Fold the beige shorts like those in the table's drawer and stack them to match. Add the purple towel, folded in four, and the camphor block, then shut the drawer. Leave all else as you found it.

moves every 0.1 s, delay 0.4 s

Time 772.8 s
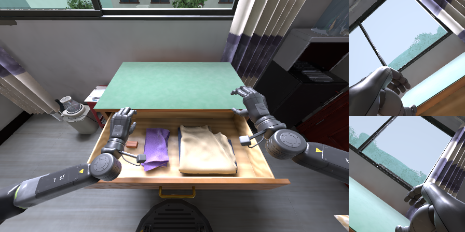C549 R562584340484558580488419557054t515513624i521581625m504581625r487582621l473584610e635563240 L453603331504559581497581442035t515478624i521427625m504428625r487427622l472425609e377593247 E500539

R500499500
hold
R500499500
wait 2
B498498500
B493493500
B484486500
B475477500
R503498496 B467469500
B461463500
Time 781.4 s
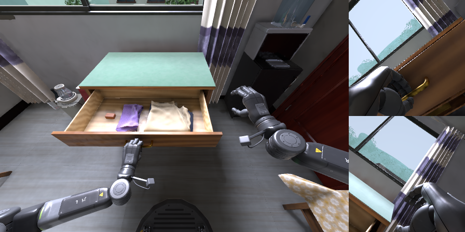C549 R562584340484558580488419557054t515513624i521581625m504581625r487582621l473584610e635563240 L455643316500574568500568426007t516462622i521441624m504440624r487440622l473438610e383605238 E500539

L501500500500500500500t504465480i491522490
L501500500
hold
hold
hold
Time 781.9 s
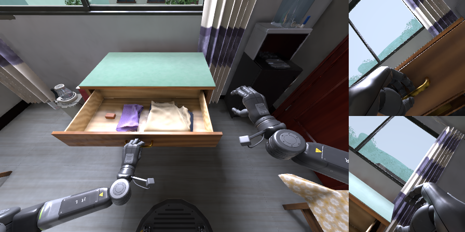C549 R562584340484558580488419557054t515513624i521581625m504581625r487582621l473584610e635563240 L455643316500573568500568427005t517462622i530442625m505441624r488441621l473442610e383605238 E500539

L499500502
L499500503
L499500505
L499500507
L499500509
L499500510
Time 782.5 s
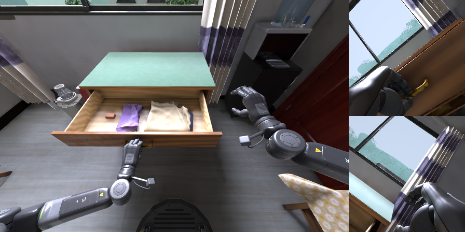C549 R562584340484558580488419557054t515513624i521581625m504581625r487582621l473584610e635563240 L455643316500573568500568427006t515462622i520442625m505441624r487441621l473442610e383605238 E500539

L499500512
L499500514
L499500515
L498500516
L498500518
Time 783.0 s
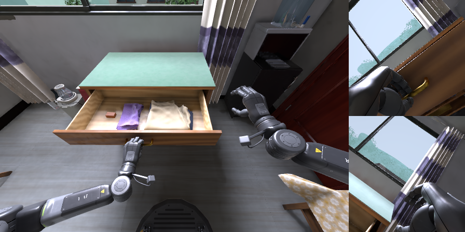C549 R562584340484558580488419557054t515513624i521581625m504581625r487582621l473584610e635563240 L455643319500574568500568426006t515462622i520442625m505441624r487441621l473442610e384605239 E500539

L499500519
L499500520
L499500521
L498500523
L498500523
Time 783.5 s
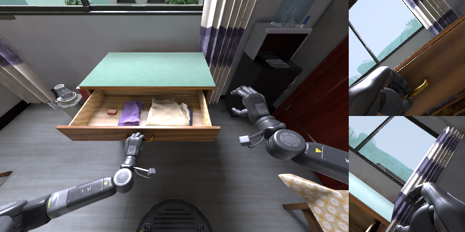C549 R562584340484558580488419557054t515513624i521581625m504581625r487582621l473584610e635563240 L455643326500573568500568427006t515462622i520442625m505441624r487441621l473442610e385606242 E500539

L498500524
L498500525
L498499526
L498499527
L498500527
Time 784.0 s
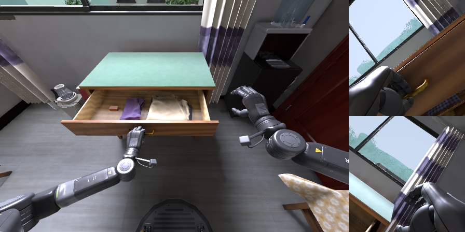C549 R562584340484558580488419557054t515513624i521581625m504581625r487582621l473584610e634563240 L455643336500574568500568426006t515462622i520442625m505441624r487441621l473442610e387607246 E500539

L498500528
L498499528
L498499528
L498499529
L498500529
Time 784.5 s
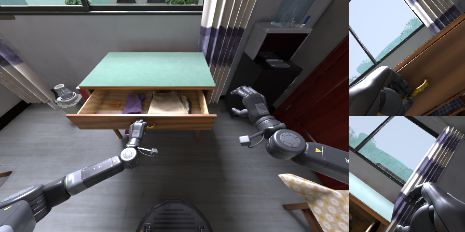C549 R562584340484558580488419557054t515513624i521581625m504581625r487582621l473584610e635563240 L455643348500574568500568426006t515462622i520442625m505441624r487441621l473442610e391607252 E500539

L498499529
L498499528
L498499528
L498499527
L498499527
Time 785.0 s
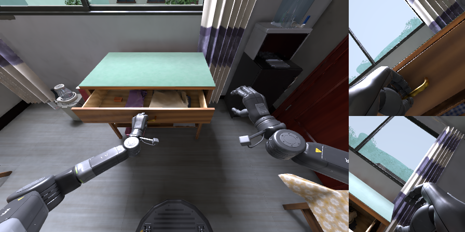C549 R562584340484558580488419557054t515513624i521581625m504581625r487582621l473584610e635563240 L455643361500574568500568426006t515462622i520442625m505441624r487441621l473442610e396608258 E500539

L498499526
L498499526
L498499525
L498499525
L498499524
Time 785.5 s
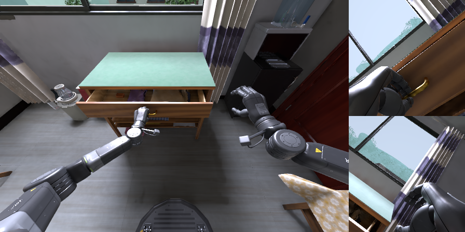C549 R562584340484558580488419557054t515513624i521581625m504581625r487582621l473584610e634563240 L455643374500574568500568426006t515462622i520442625m505441624r487441621l473442610e402608265 E500539

L498499523
L498499521
L498499520
L498499519
L498499518
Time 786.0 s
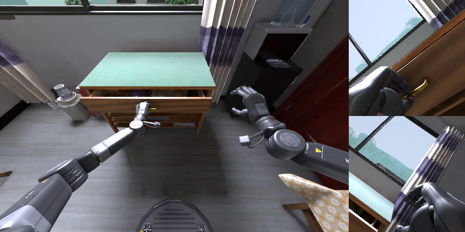C549 R562584340484558580488419557054t515513624i521581625m504581625r487582621l473584610e634563240 L455643385500574568500568426006t515462622i520442625m505441624r487441621l473442610e409607272 E500539

L498499517
L498499515
L498499513
L498499512
L498499511
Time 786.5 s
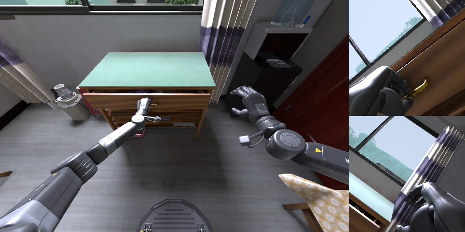C549 R562584340484558580488419557054t515513624i521581625m504581625r487582621l473584610e634563240 L455643395500574568500568426006t515462622i520442625m505441624r487441621l473442610e416605277 E500539

L498499509
L498499506
hold
hold
L498499501
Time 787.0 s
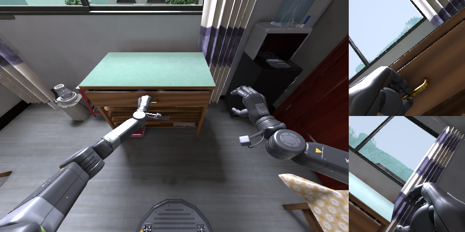C549 R562584340484558580488419557054t515513624i521581625m504581625r487582621l473584610e634563240 L455643400500574568500568426006t515462622i520442625m505441624r487441621l473442610e421604281 E500539

L498499502
L498499504
L498499505
L497499505
L498499504
L498499504
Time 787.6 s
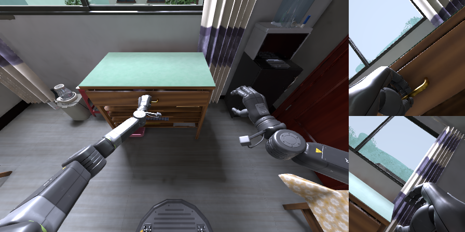C549 R562584340484558580488419557054t515513624i521581625m504581625r487582621l473584610e634563240 L455643402500573568500568427006t515462622i520442625m505441624r487441621l473442610e423603282 E500539

L498499505
L498499505
L498499504
L497499504
L497499504
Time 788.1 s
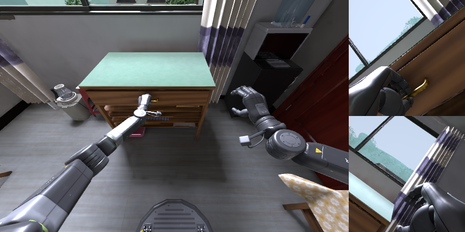C549 R562584340484558580488419557054t515513624i521581625m504581625r487582621l473584610e634563240 L455643404500573568500568427006t515462622i520442625m505441624r487441621l473442610e425602283 E500539

L498499504
L498499504
L498499505
L498499505
L498499504
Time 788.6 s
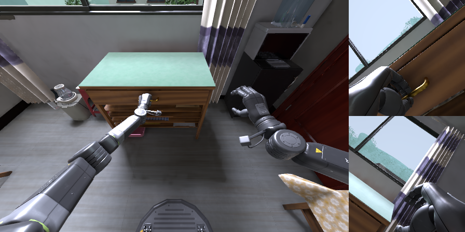C549 R562584340484558580488419557054t515513624i521581625m504581625r487582621l473584610e634563240 L455643406500573568500568427006t515462622i520442625m505441624r487441621l473442610e427601285 E500539

L497499504
L497499504
L497499504
L498499504
L498499504
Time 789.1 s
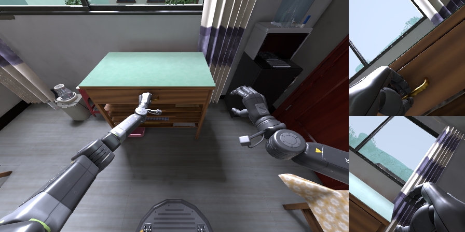C549 R562584340484558580488419557054t515513624i521581625m504581625r487582621l473584610e634563240 L455643407500573568500568427006t515462622i520442625m505441624r487441621l473442610e430600286 E500539

L497499505t506464479i500521490
L498499499
hold
hold
hold
